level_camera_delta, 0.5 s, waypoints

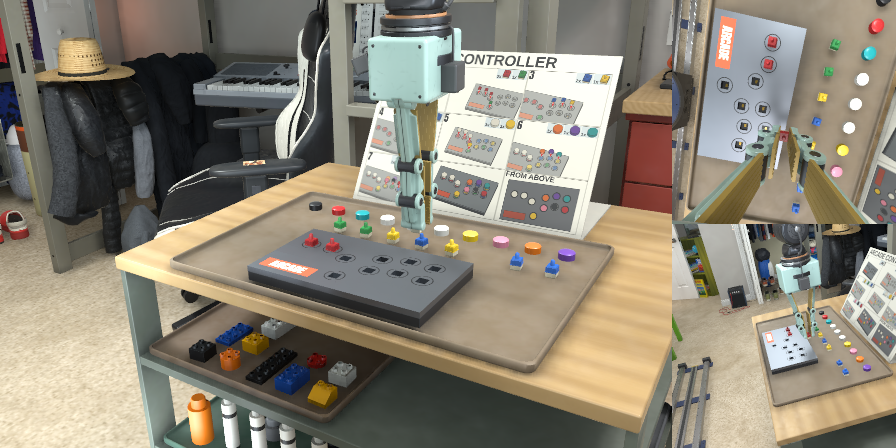R 101 324 878, 1 100 1, 50 -2 86, 13. Camera 418, -1 36 93, 100 4 0

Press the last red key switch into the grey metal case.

R407505488499506502487
